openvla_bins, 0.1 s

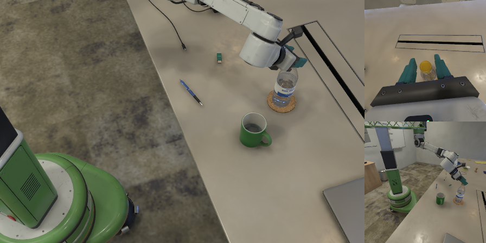R 342 -196 1306, 65 -5 76, 57 69 -45, 46. Camera 1233, -1 -54 -84

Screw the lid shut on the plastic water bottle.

128 128 128 128 119 113 126
